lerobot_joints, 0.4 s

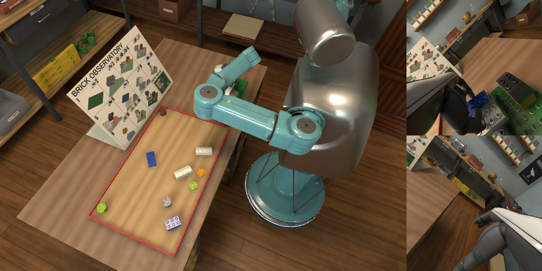R joints 128 98 -76 131 -95 91 -138, 419 -420 204, 0 0 -100, 98 -20 0, 96, tips 15 -12 123, 21 106 124, 4 106 125. L joints 108 4 -92 112 54 -98 105, 475 -57 56, 0 0 -100, -100 2 0, 16, tips 16 -25 107, 17 -67 108, 6 -45 62. Torso joints 143. Base. Camera 229 743 888, 21 -51 -83, -92 -40 1
{"right_j1.pos": 128.1, "right_j2.pos": 98.1, "right_j3.pos": -75.9, "right_j4.pos": 131.0, "right_j5.pos": -94.7, "right_j6.pos": 91.5, "right_j7.pos": -137.5, "right_grip.pos": 100, "right_thumb_x.pos": 15.0, "right_thumb_y.pos": -12.0, "right_thumb_z.pos": 123.1, "right_index_x.pos": 21.2, "right_index_y.pos": 105.6, "right_index_z.pos": 124.2, "right_middle_x.pos": 4.0, "right_middle_y.pos": 106.3, "right_middle_z.pos": 125.3, "left_j1.pos": 107.8, "left_j2.pos": 4.3, "left_j3.pos": -92.3, "left_j4.pos": 111.7, "left_j5.pos": 54.3, "left_j6.pos": -97.8, "left_j7.pos": 104.5, "left_grip.pos": 17, "left_thumb_x.pos": 16.1, "left_thumb_y.pos": -24.8, "left_thumb_z.pos": 107.1, "left_index_x.pos": 17.3, "left_index_y.pos": -66.6, "left_index_z.pos": 108.4, "left_middle_x.pos": 6.0, "left_middle_y.pos": -44.8, "left_middle_z.pos": 62.4, "t1.pos": 143.4, "forward.pos": 0.0, "left.pos": 0.0, "turn_left.pos": 0.0}

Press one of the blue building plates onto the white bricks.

{"right_j1.pos": 128.1, "right_j2.pos": 98.1, "right_j3.pos": -75.9, "right_j4.pos": 131.0, "right_j5.pos": -94.7, "right_j6.pos": 91.5, "right_j7.pos": -137.5, "right_grip.pos": 100, "right_thumb_x.pos": 15.0, "right_thumb_y.pos": -12.0, "right_thumb_z.pos": 123.1, "right_index_x.pos": 21.2, "right_index_y.pos": 105.6, "right_index_z.pos": 124.3, "right_middle_x.pos": 4.0, "right_middle_y.pos": 106.3, "right_middle_z.pos": 125.3, "left_j1.pos": 107.5, "left_j2.pos": 3.5, "left_j3.pos": -92.8, "left_j4.pos": 111.3, "left_j5.pos": 53.6, "left_j6.pos": -98.2, "left_j7.pos": 105.2, "left_grip.pos": 1, "left_thumb_x.pos": 16.1, "left_thumb_y.pos": -27.9, "left_thumb_z.pos": 104.9, "left_index_x.pos": 18.3, "left_index_y.pos": -60.5, "left_index_z.pos": 105.7, "left_middle_x.pos": 6.0, "left_middle_y.pos": -44.8, "left_middle_z.pos": 62.3, "t1.pos": 143.4, "forward.pos": 0.0, "left.pos": 0.0, "turn_left.pos": 0.0}
